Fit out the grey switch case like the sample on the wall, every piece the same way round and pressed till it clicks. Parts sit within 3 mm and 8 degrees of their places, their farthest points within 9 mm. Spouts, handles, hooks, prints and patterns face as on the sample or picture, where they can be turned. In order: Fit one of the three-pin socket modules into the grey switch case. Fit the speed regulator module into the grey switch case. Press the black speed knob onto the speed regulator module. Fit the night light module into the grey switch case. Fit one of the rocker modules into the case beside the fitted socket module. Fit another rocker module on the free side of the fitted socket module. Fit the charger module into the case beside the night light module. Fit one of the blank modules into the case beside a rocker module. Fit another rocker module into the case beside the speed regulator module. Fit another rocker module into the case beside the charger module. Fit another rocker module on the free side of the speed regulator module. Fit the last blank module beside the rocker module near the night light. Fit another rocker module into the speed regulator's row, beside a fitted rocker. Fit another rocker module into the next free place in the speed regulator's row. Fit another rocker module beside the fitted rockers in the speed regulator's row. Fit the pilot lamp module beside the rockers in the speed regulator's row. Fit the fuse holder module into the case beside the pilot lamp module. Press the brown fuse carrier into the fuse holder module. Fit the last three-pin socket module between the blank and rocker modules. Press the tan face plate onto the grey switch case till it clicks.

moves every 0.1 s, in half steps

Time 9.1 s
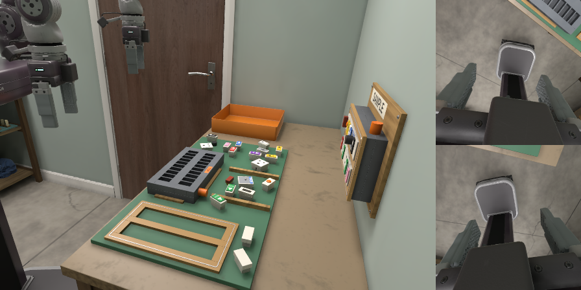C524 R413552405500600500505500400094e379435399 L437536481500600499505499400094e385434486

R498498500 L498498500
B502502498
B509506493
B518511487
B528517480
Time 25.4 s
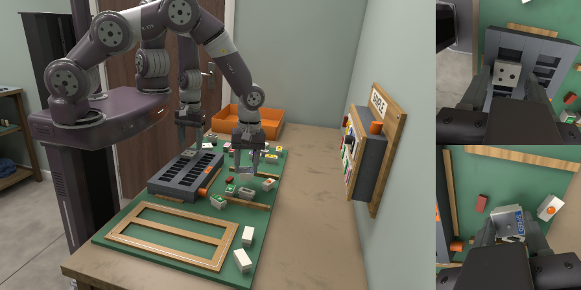C524 R525599439501600500600499500044e478494434 L481598474500600499594500466052e470474485

R455436501500510500500 L529482569502510500500
R431462503500518500500 L541496589502514500500
R406484503500524502500 L547500603500518500500
R394496503500526502500 L550500609500518500500
R388500505500526502500 L549502611502518498500
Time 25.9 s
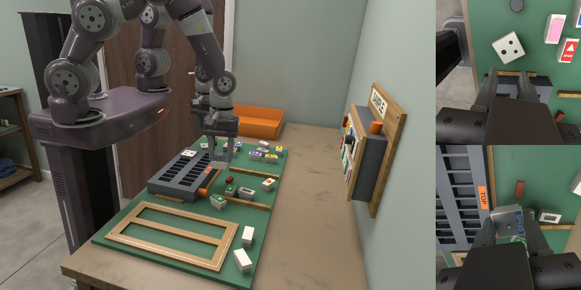C524 R507593439501600500599499484044e466479434 L491597496499600499589500454032e478472503

R394504503500524502500 L544512604502516498500
R411510502500520502500 L537520587502514498500
R435514500502516502500 L530518564502512498500
R462510500 L516512537
R480506499500504500500 L508506515
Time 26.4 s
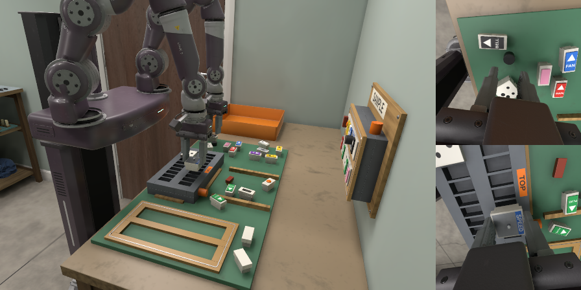C524 R487596440500600500595500468044e459475435 L500601516500600500583500444032e488476517

hold
R496498499500500500500
hold
L500498500
hold
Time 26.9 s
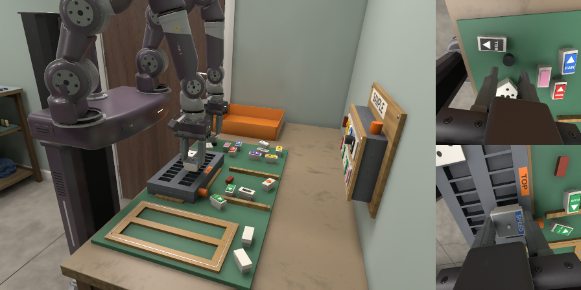C524 R486596440500600500595500467044e459475435 L501602517500600500583500444032e488476517

R498500500
R498504500 L498502502
R500510500e506504501 L500508502e501508504
R500514498 L499518504
R498518498 L499526504
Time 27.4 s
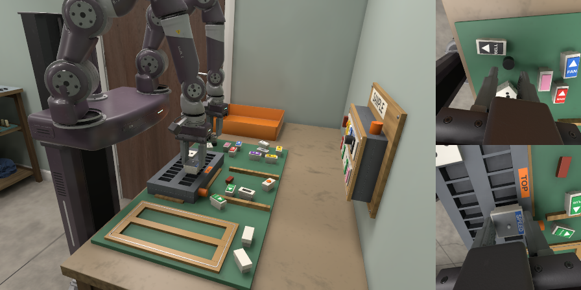C524 R486599440500600500595500467044e460477435 L501605518500600500583500444032e489478517

R498520500 L501532504
R498520500 L500534502
R496518499 L498532500
R496518499 L498530500
R498520500 L498520500
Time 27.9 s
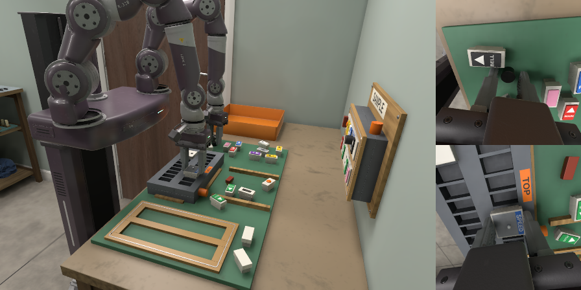C524 R486604440500600500594500467044e464480436 L501614518500600500583500444032e492487518

R498522500 L498510500500502500468
R498524500
R498526500 L500500498
hold
hold
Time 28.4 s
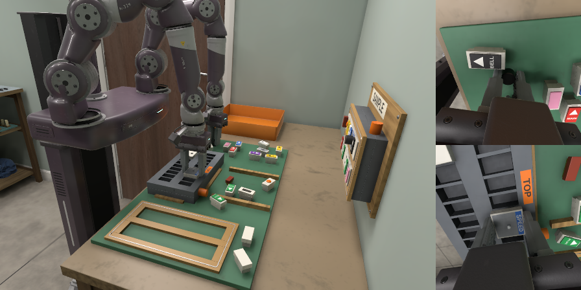C524 R486605440501600500594499467044e465482436 L501615518500600500583500444020e492489518

R498508500
R498500500
R496498499 L500500500
hold
hold
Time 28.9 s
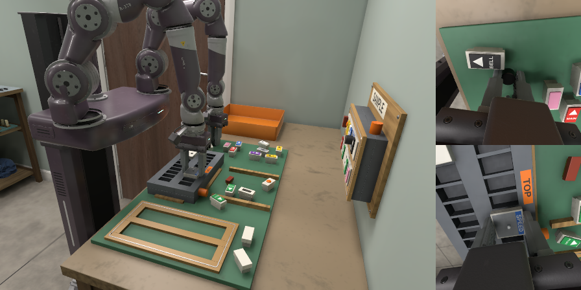C524 R486605440501600500594499467044e465482436 L501615518500600500582500443020e492488518

R498498500500500500511
hold
hold
hold
R498490500 L500494500
R498478500 L500482500
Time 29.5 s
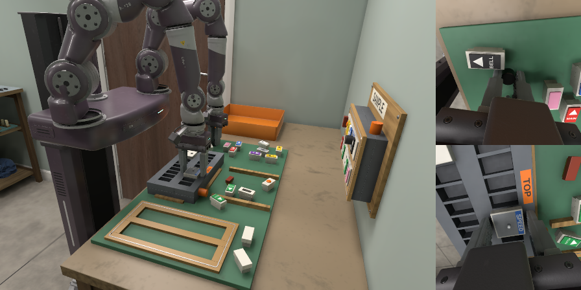C524 R486604439500600500594500467055e464481436 L502614518500600500583500444020e492488518

R497458493 L498456498
R495436483500502500500 L495424493500498500500
R491434466 L492414476
R490456446500504500500 L487426453500496500500
R489480427500506502500 L483450426500492500500
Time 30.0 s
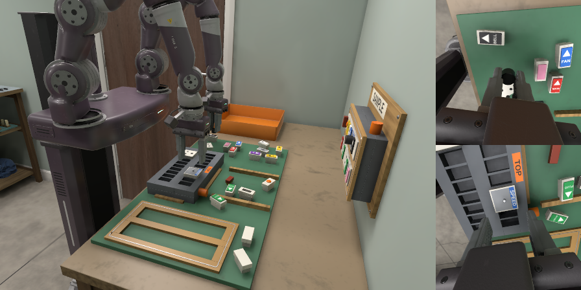C524 R485592435501600500594499466055e455472430 L501599515500600500583500444020e480474515

R489492417500506502500 L481476402500490502500
R489498415500506500500 L477494387498490502500
R487500415498506500500 L476500383498490500500
R487500415498506500500e494500475 L474500382498490500500e512494413
R487500413498506500500e496504451 L472500382498488502500e519492444
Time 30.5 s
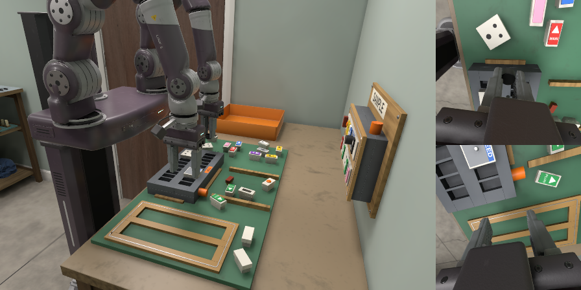C524 R483590413500600500592500461055e452471418 L496595488501600502588500452020e476471496

R485502413500506500500 L472502380496488501500
R485502415498506502500e495504471 L472502380498490500500e477514429
R487498415498506500500e491508454 L472500382498490500500e490506460
R487498415498504500500e495504471 L474502382498488500500e480520436
R488500421498504500500e495510457 L476506393498490500500e490512460
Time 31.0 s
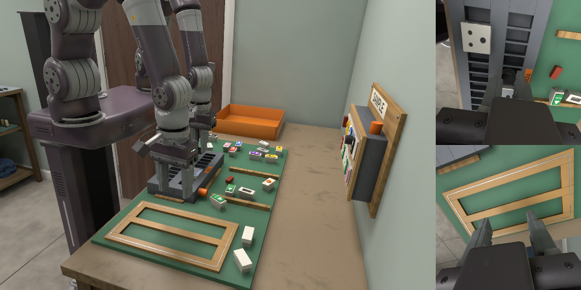C524 R479590387500600501590500456055e450473405 L488595453500600501593500462020e471475478

R491500432498504500500e500504476 L480510408498492502500e488526447
R491500454498504502500e496510473 L484512435498494502500
R496498475e498506486 L490508464498496500500
R497498491e502502490 L496504485e497506495
R498498500e502500498 Le501504496
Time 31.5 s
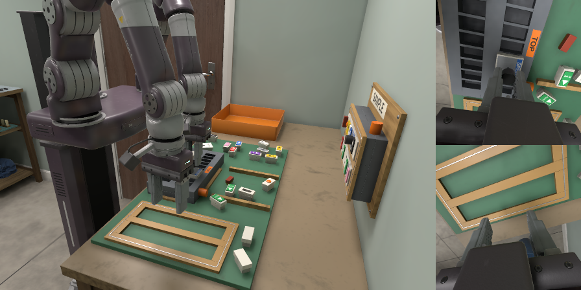C524 R478590376500600500589500454055e449474399 L485597438500600500594500467020e468480469

hold
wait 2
L498498502
hold
R499498504 L497498504
hold
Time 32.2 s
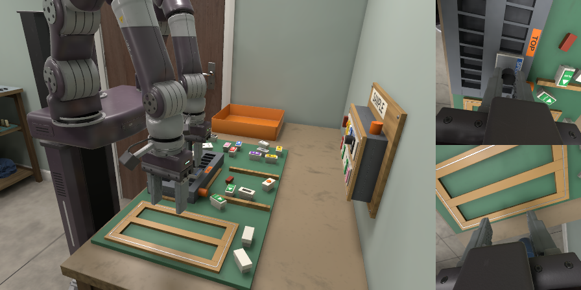C524 R478590376500600499589500454055e449474399 L485597438500600500594500467020e468480469

L499498504
hold
hold
L499504504
L499508504
L499510504
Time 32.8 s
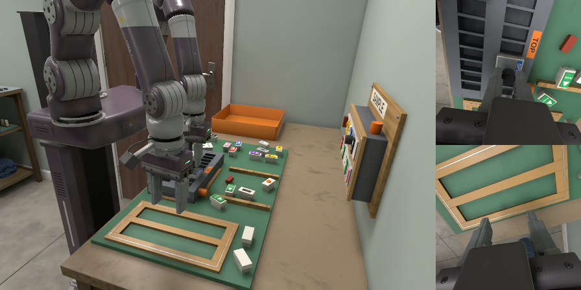C524 R478590376500600499589500454055e449474399 L485598438500600500594500467020e469480468

L500512502
L498512502
L497512504
L497514504
L499516504
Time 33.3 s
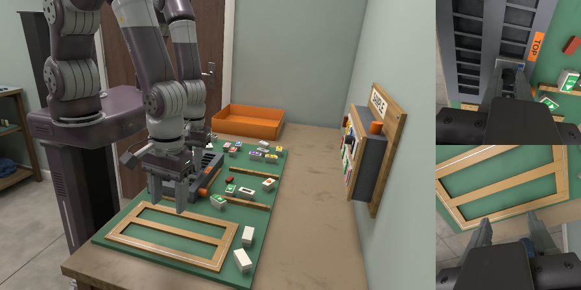C524 R478590376500600499589500454055e449474399 L485602438500600500594500467020e470483467

L499516504
L499520504
hold
hold
L499510504
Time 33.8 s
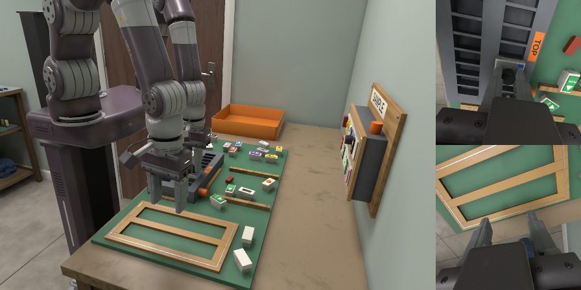C524 R478590376500600499589500454055e449474399 L485602438500600500594500467020e470483467

L499500506
hold
L499498506
hold
hold
L497498504500498500512
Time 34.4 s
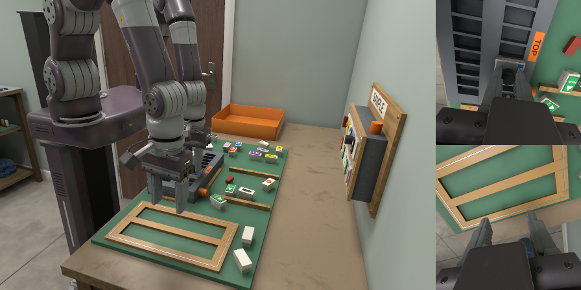C524 R478590376500600499589500453055e449474399 L485602438500600500594500467020e470483467

hold
hold
hold
L500498502
L500490502
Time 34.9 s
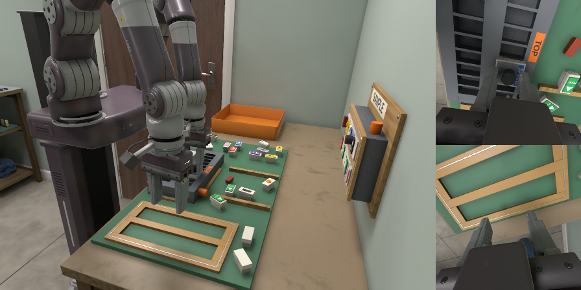C524 R478590376500600499589500454055e449474399 L485602438500600500595500467032e470483467

L500480502500502500500
L501478508500504500500
L505480517500510500523
L516488539500526500500
L526496563500542500500
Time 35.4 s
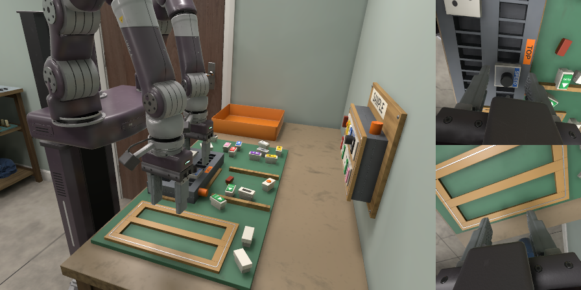C524 R478590376500600500589500454055e449474399 L486597442500600500591500458055e470479471

L537498587500558500500
L542498604500568500500
L545498612502574500500
L547498615502576500500
L547498615502578500500
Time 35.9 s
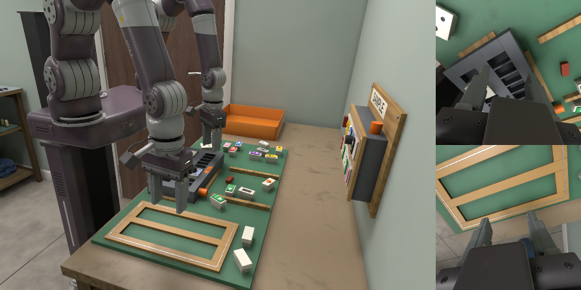C524 R478590376500600500589500454055e449474399 L500597472499600499543500410055e479475486

L547500613500578498500
L547502613500576498500
L545506610502574498500
L539514597502564498500
L532520580502552498500
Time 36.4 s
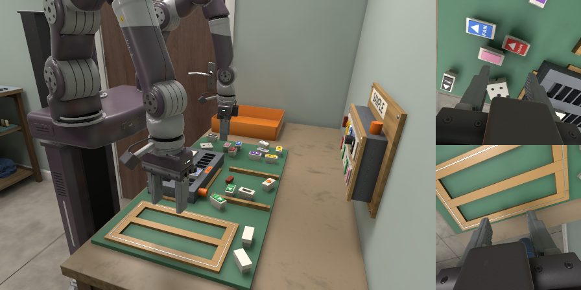C524 R478590376500600499589500454055e449474399 L511599499500600499479499402055e489476504

L520518552502534498500
L510510526502518498500
L502504511
hold
hold
